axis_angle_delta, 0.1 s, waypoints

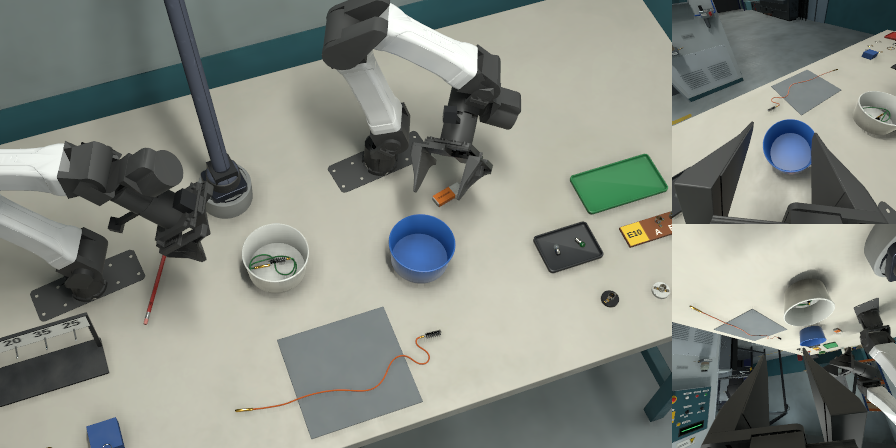R 176 -107 174, 38 61 -70, -86 51 -2, 47. L 257 298 171, 67 -60 -44, -73 -65 -23, 75. Camera 988 -284 1582, -46 24 -86, 46 89 1

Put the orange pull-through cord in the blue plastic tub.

right position: -0.1 -0.5 -0.1; rotation: -0.86 0.38 0.33 0.7; gripper: 5.0
left position: 0.0 0.0 0.0
